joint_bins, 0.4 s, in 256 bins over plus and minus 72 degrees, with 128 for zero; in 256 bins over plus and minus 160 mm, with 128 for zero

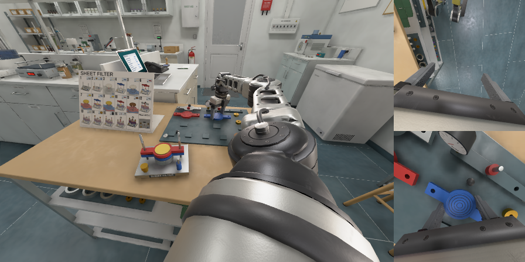R joints 65 87 -73 43 -83 78 -20, 297 -739 830, 9 -4 -99, -41 -91 0, 70. L joints 136 40 -99 82 123 -115 47, 406 224 1171, 0 0 -100, 0 100 0, 110. Torso joints 324. Base. Head -62 36. Camera 81 -77 1212, 38 -71 -59, -88 -47 0

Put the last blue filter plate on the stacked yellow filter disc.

129 140 130 159 126 131 146 140 128 128 128 128 128 128 128 255 128 128 128 128 128 128
